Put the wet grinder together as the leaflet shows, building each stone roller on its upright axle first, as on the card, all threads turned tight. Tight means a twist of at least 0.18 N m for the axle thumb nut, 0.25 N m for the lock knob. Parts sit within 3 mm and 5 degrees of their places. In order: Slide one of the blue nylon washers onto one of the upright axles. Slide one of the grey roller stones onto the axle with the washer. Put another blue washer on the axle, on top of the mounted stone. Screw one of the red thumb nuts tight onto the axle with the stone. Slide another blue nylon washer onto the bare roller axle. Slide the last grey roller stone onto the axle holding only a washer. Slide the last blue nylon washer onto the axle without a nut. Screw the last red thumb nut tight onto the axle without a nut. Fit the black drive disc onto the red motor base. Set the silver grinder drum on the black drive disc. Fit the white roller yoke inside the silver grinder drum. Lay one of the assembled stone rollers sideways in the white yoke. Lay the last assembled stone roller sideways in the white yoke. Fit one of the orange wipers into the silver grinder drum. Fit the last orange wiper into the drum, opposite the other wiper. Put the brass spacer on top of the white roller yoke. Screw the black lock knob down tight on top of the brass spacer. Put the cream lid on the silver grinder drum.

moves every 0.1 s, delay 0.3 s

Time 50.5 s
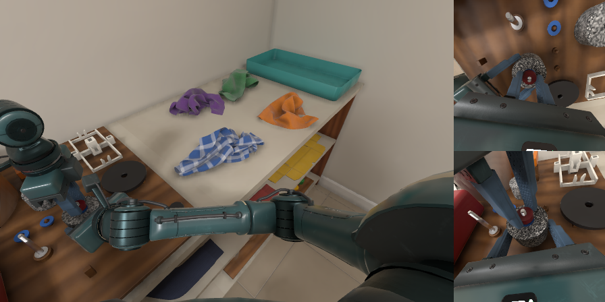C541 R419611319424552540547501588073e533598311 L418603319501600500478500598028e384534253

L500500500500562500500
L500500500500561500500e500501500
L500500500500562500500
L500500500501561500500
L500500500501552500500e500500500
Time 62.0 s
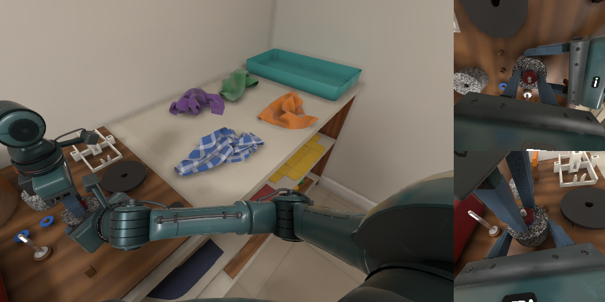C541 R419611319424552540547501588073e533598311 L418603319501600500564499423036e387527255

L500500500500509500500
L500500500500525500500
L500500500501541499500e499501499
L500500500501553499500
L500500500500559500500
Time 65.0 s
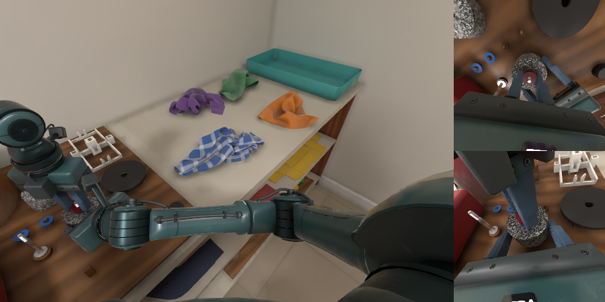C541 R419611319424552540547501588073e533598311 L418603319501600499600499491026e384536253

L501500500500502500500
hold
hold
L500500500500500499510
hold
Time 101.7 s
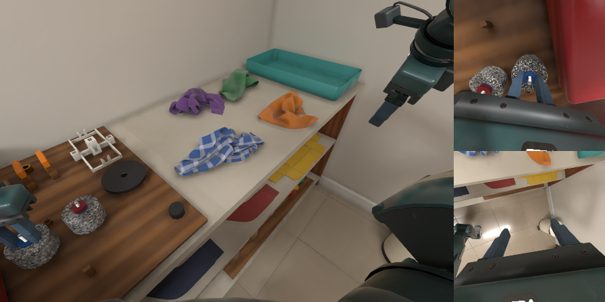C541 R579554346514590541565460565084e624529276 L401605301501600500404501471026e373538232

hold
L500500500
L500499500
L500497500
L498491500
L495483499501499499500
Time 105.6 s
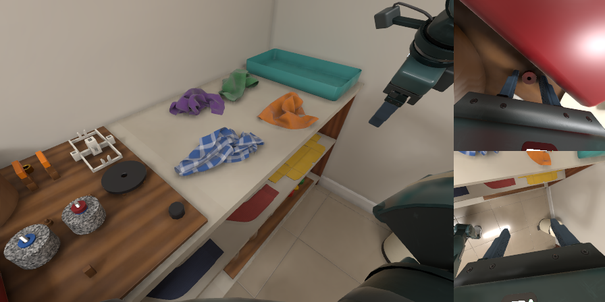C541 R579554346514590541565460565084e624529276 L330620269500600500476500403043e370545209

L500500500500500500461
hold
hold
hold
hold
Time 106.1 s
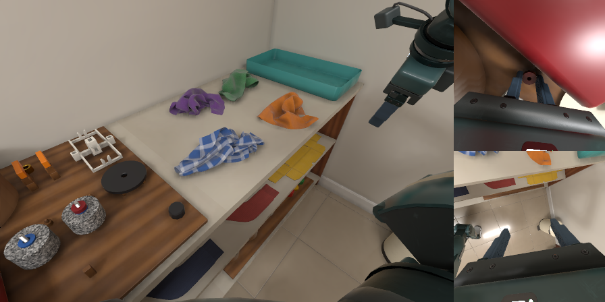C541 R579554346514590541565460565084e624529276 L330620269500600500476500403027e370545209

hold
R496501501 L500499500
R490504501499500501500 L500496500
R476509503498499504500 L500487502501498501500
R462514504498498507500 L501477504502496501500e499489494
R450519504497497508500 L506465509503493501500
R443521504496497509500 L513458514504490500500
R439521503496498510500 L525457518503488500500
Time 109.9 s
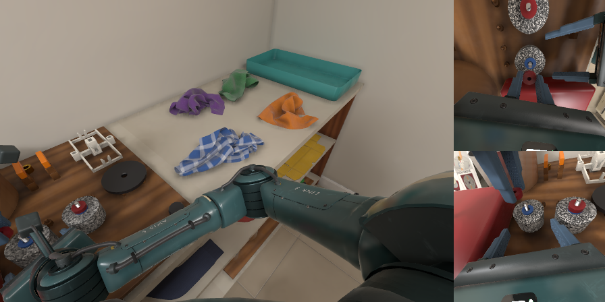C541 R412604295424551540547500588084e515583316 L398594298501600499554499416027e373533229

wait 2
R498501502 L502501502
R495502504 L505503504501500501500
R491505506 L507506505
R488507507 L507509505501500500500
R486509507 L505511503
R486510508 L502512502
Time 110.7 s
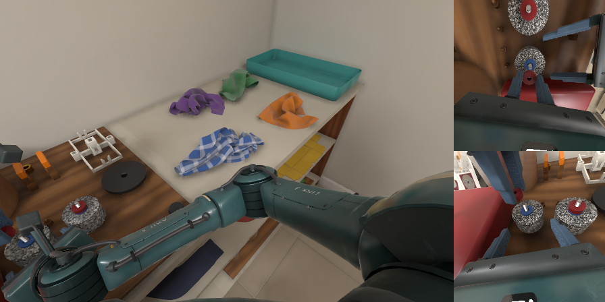C541 R411605296424552540547500588084e515583316 L399595299501600500554500416027e373533230

R487509507 L501511501
R489507506 L500510500
R493505504 L500507500
R496503502 L500504500
hold
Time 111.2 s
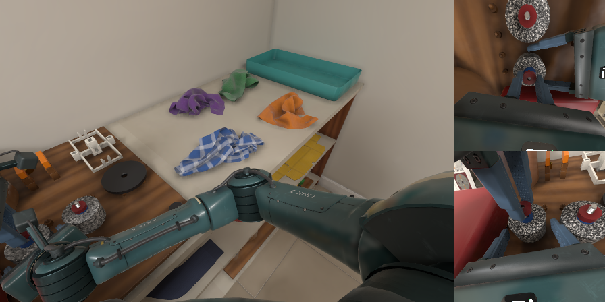C541 R404609300424552540547500588084e512584314 L401600301501600501554500416027e373535232

hold
R500500500500500500460
R500500500500500500460
R500500500500500500460
R500500500500500500460
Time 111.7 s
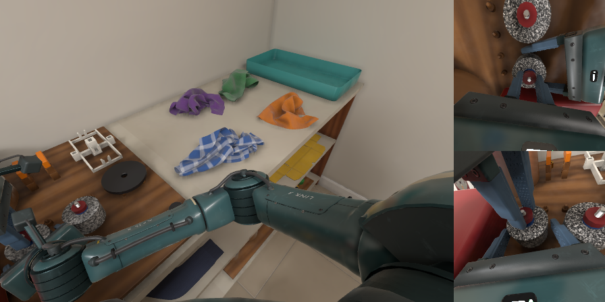C541 R402611301424552540547500588084e511584313 L401602301501600501554500416026e373536232

R500500500500500500490
R500500500500500500490
R500500500500500500490
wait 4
L500501500500516500500
L500501500501534500500
L500501500501548500500e500499499
Re500498502 L500501500501555500500
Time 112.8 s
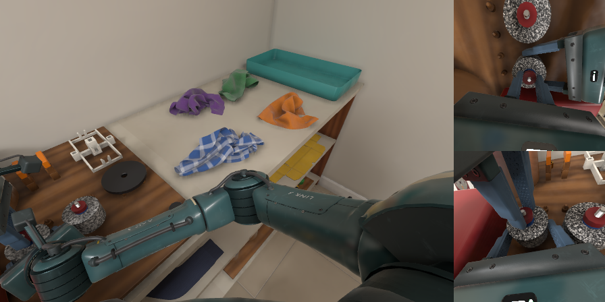C541 R402611301424551540547500588073e511584313 L401602301501600501552500415026e373536232

L500501500500558501500
L500501500501559501500
L500501500501559500500
L500501500500559500500
L500501500500558500500e500500500
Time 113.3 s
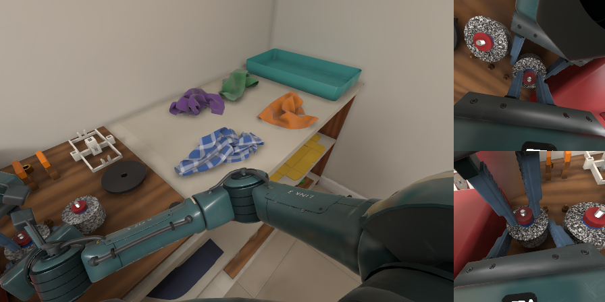C541 R402611301424551540547500588073e511583313 L401602301501600501464501407026e373535232

L500501500500559500500
L499501500500559500500
L499501500500558500500e500500500
L500501500501558500500
L500501500501559500500
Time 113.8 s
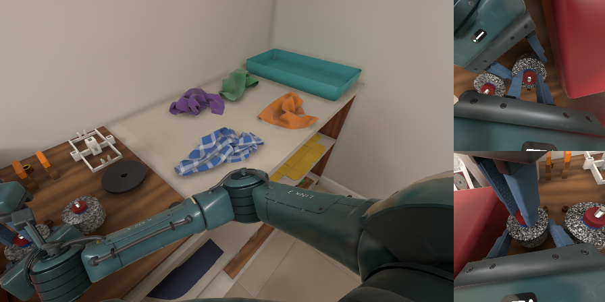C541 R402611301424551540547500588073e511583313 L401602300501600500401501486026e373536232

L500501500500559500500e500499500
L500501500500558501500
L500501500500558501500
L500501500500559500500
L500501500500559500500e500500500
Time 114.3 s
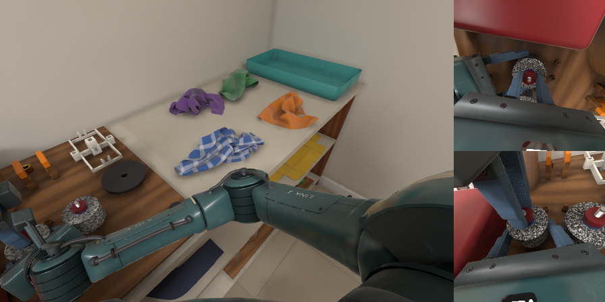C541 R402611301424551541547500588073e511583313 L401602300502600500439501579026e373537231

L500501500501558500500
L500501500501558500500
L500501500501559500500e500501500
L500501501501559500500
L500501500501558501500
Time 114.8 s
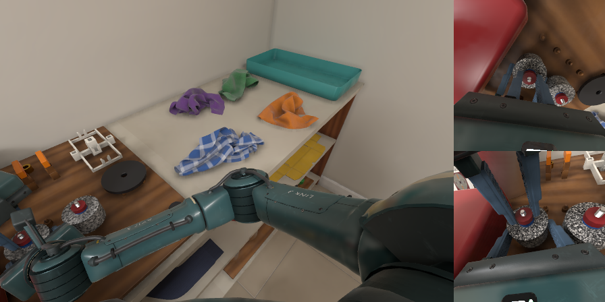C541 R402611301424551541547500588073e510583313 L401602301501600500539500592026e373537232

L500501500500558500500e500501500
L500501500500556500500
L500501500500542500500
L500501500500525500500
L500501500500511500500
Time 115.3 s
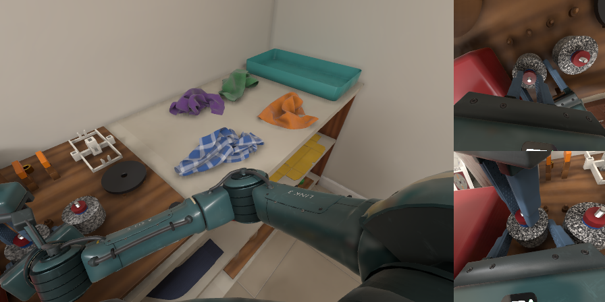C541 R402611301424551540547500588073e510583313 L401602301501600500599499511026e373538232

L500501500500504500500
hold
hold
L500501500500499500510
hold
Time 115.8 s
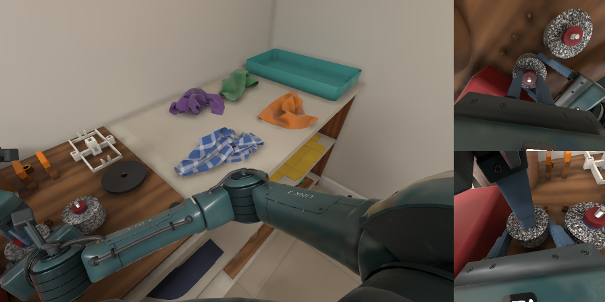C541 R402611301424551540547500588073e511583313 L401602301500600500598500478026e373538232

hold
hold
L500500500500497500500
L500499500500484500500e500495499
L499499499500467500500
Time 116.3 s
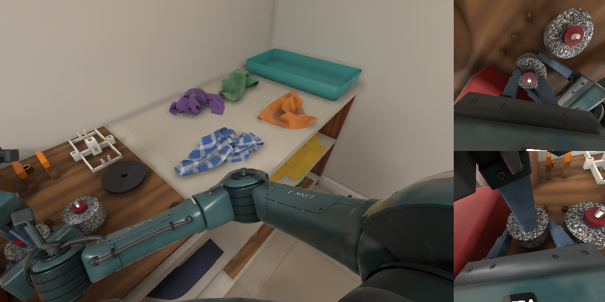C541 R402611301424551540547500588073e511583313 L401603301500600500598500478036e373538232

L500499500500452500500
L500500500500443500500
L500500500500440500500e500498500
L500500500500439499500
L500500500500438499500
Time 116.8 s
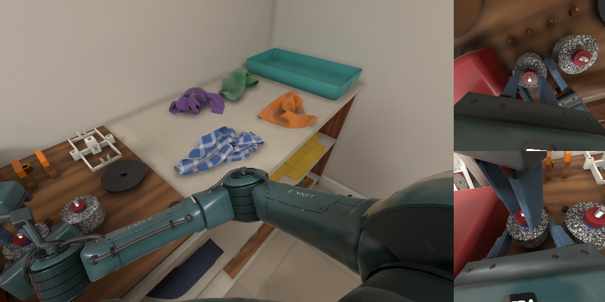C541 R402610301424552540547500588073e511583313 L401602301500600500595500531036e373537232

L500500500499438499500e500498500
L500499500499439500500
L500500500500439500500
L500501500500439500500
L500500500500439499500e500497499
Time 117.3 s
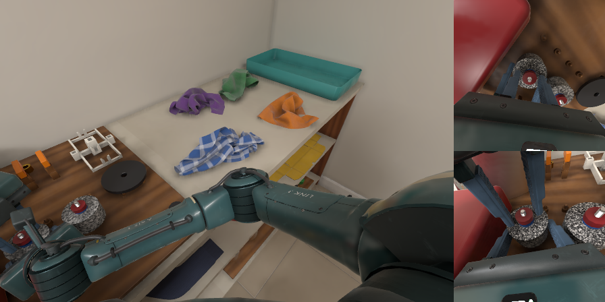C541 R402610301424552540547500588073e511583313 L401602301501600500515500599036e373537232

L500500500500439499500
L500500500499438500500
L500500500499438500500
L500500500500438500500e500499500
L500500500500439499500
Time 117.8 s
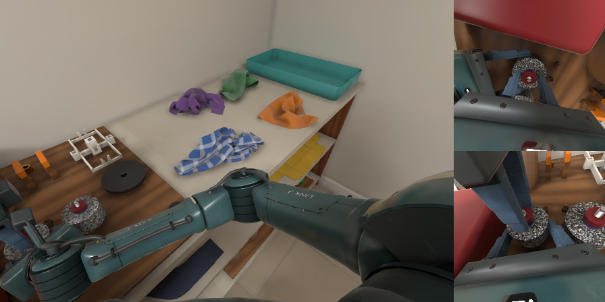C541 R402610301424551540547500588073e510583313 L401602301501600501418501557036e373536231

L500500500500439499500e500496499
L500500500500439499500
L500500500500438500500
L500500500500438500500
L500500500500439499500e500499500
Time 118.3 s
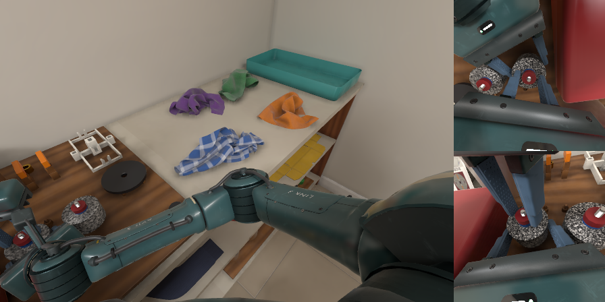C541 R402610301424551541547500588073e511583313 L401602301501600501412502452036e373536231

L501500500500439499500
L500500500500439499500
L500500500499439500500e500498500
L500500500499441500500
L500500500500456500500
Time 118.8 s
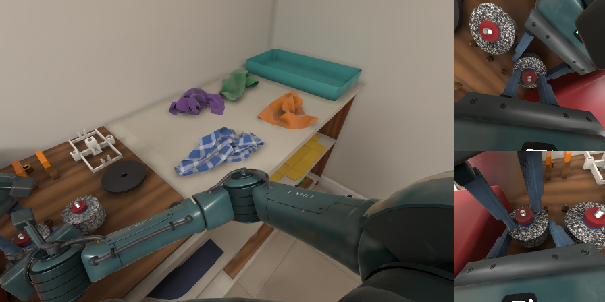C541 R402611301424552540547500588073e511583313 L401602301501600501505501400036e373536231

L500500500500474500463
L500500500500489500500
hold
hold
L500500500500503500500
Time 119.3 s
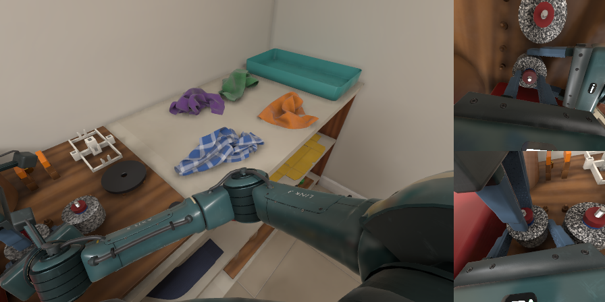C541 R402611301424551541547500588073e511583313 L401602301500600500573500432029e373536232

L500500500500516500500e500496499
L500500500500533500500
L500500500500548500500
L500500500500557500500
L500500500501560500500e500500500
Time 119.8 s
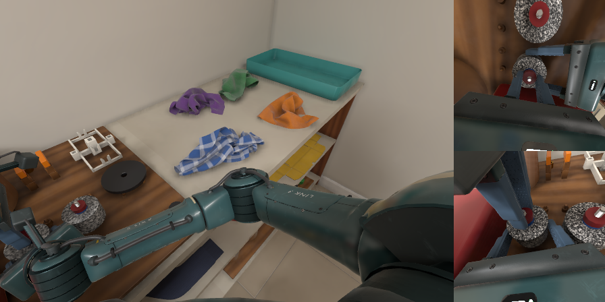C541 R402610301424551540547500588073e510583313 L401602301500600501562500422027e373535232

L500500500500561500500
L500500500500562500500
L500500500500562500500e500501500
L500500500501562500500
L500500500501561501500
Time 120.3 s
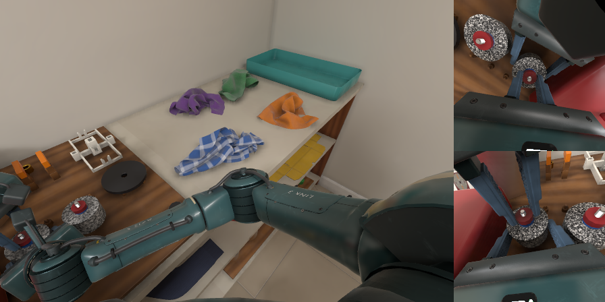C541 R402611301424551541547500588073e510583313 L401602301501600501464501407027e373536232

L500501500501562501500e500500500
L500501500500561500500
L500501500500561500500
L500501500500561500500e500500500
L500501500500562501500
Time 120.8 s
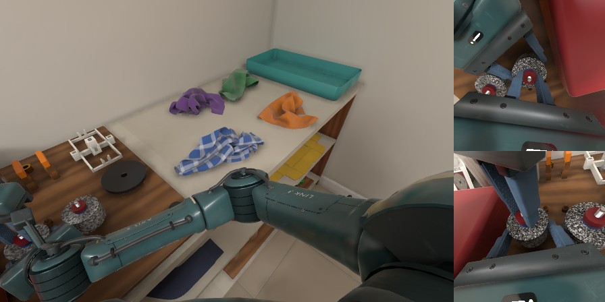C541 R402611301424552540547500588073e510583313 L401602301501600501400501491027e373537231

L500501500500562501500
L500500500500562500500
L499501500501562500500e500500500
L499501500501562500500
L499501500501562501500
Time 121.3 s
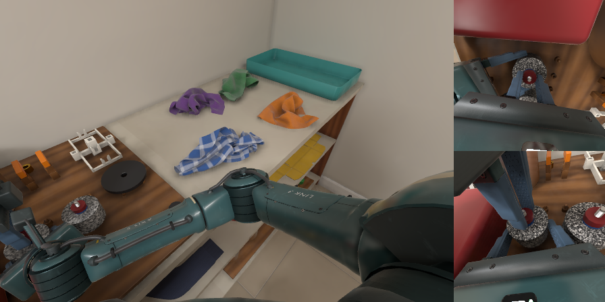C541 R402610301424551540547500588073e510583313 L401602301501600500447501585027e373537232

L500501500501561501500e500500500
L500501500501561501500
L500501500501562501500
L499501500500562500500e500499499
L499501500500562500500
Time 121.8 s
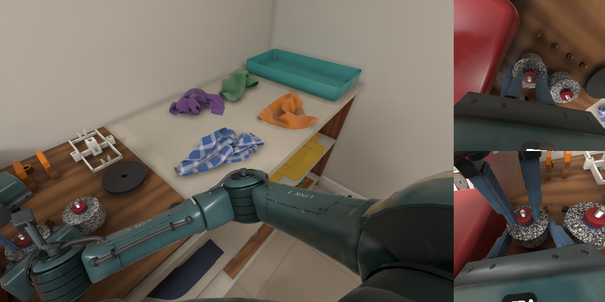C541 R402611301424551540547500588073e511583313 L401603300501600500553500585027e373538232

L500501500500558500500
L500501500501543500500
L500500500501526500500
L500500500500512500500
hold
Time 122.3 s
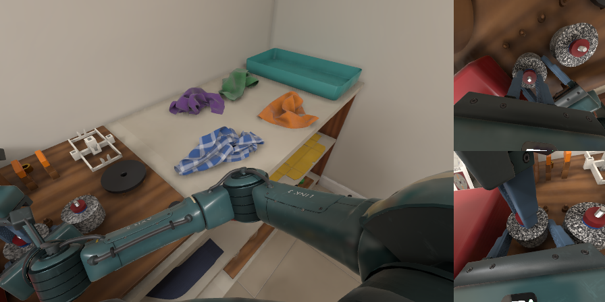C541 R402610301424551540547500588073e510583313 L401602301500600500600500494027e373537232

hold
L500500500500500500510
L500500500500500500509
hold
hold
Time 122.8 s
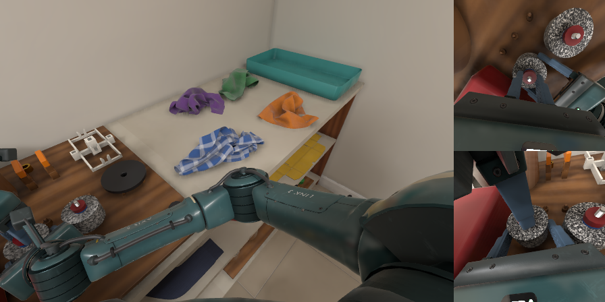C541 R402610301424552540547500588073e510583313 L401602301500600500598500479027e373538231

L500500500500497500500
L500500500500484500500e500497500
L500500500500467500500
L500500501500452500500
L500501500500443499500e500500500
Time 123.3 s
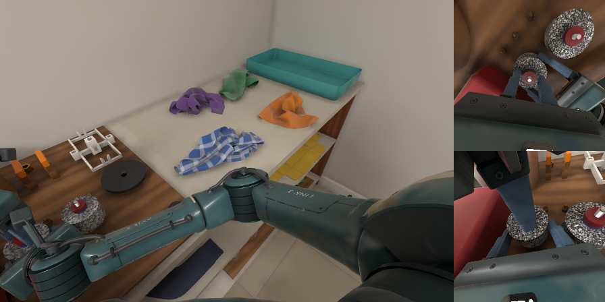C541 R402610301424552540547500588073e510583313 L401602300500600500598500483036e373538231

L500500500500440499500
L500500500500439500500
L500500500499438500500e500499500
L500500500499439499500
L500500500500439499500e500496499
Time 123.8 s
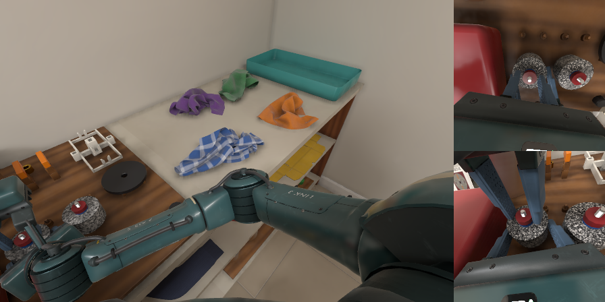C541 R402611301424552540547500588073e511583313 L401603301501600500573499568036e373538232

L500500500500439500500
L500500500499438500500
L500500500499438500500
L500500500500438500500e500499500
L500500500500439500500
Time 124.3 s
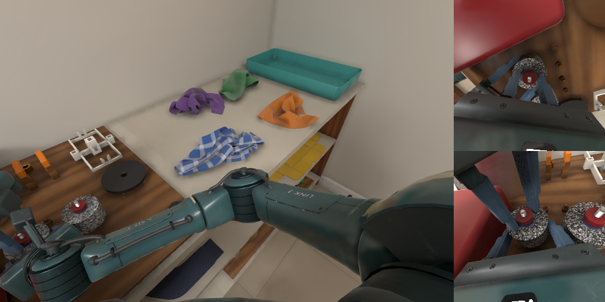C541 R402610301424551540547500588073e511583313 L401602301501600500471500596036e373536232

L500500500500439499500
L500500500500438499500e500498499
L500500500500438500500
L500500500500439500500
L500500500500439499500e500499500
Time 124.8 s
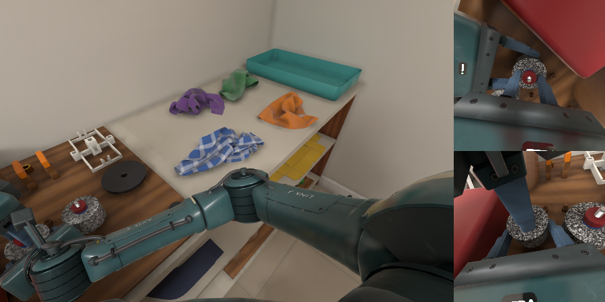C541 R402611301424551540547500588073e511583313 L401603301501600501401501516036e373537232

L500500500500439499500
L500500500500439499500
L501500500500438499500e501498502
L500500500500438500500
L500500500500439500500
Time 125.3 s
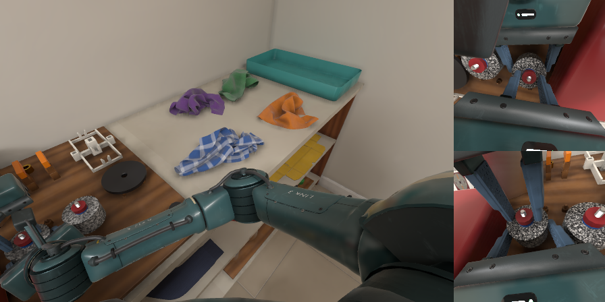C541 R402611301424552540547500588073e511583313 L401603301501600501442501419036e373536231

L500500500499439499500
L500500500500442499500e501497502
L500500500500456500500
L500500500500474500464
L500500500500488500500
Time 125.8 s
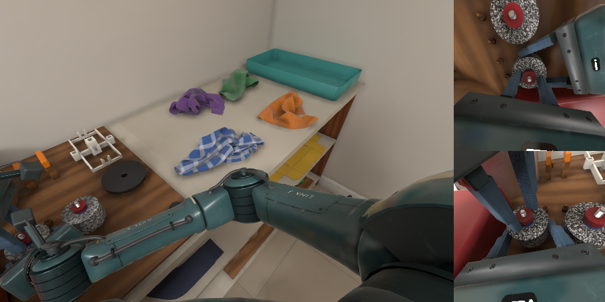C541 R402611301424551540547500588073e511583313 L401602301501600501547500411036e373536232

hold
hold
L500500500500503500500
L500500500500517500500
L500500500500534500500
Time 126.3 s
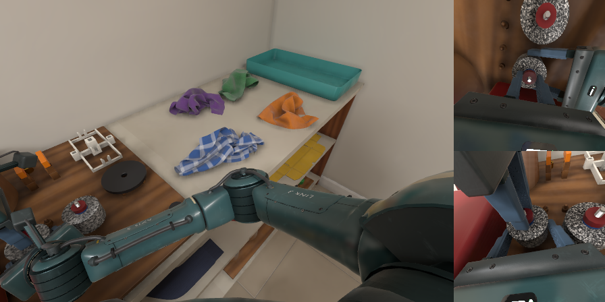C541 R402611301424551540547500588073e511583313 L401603301500600501574500433028e373535232

L500500500500548500500
L500500500500556500500e500500500
L500500500500560500500
L500500500501561501500
L500500500501562501500e500499499
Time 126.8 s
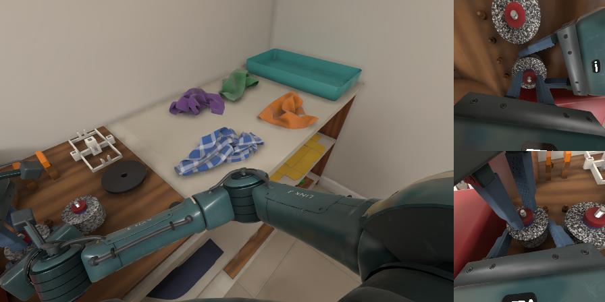C541 R402611301424551540547500588073e511583313 L401603301501600501529500404028e373536232

L500500500500562500500
L500500500500561500500
L500500500501562500500e500500500
L500500500501562500500
L500500500501561501500
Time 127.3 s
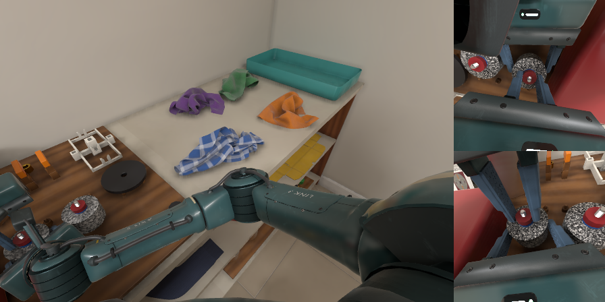C541 R402610301424551540547500588073e510583313 L401602301501600500428501431028e373536232

L500500500501561501500
L500500500500562500500e500499500
L500500500500562500500
L500500500500562501500
L500500500501561501500e500501500
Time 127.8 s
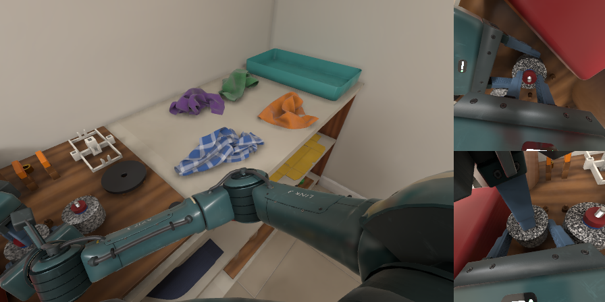C541 R402611301424551540547500588073e510583313 L401603301501600501406501534028e373537231

L500500500500561500500
L500500500500561500500e500499500
L500500500501562500500
L500500500501562500500
L500500500500561500500e500500500
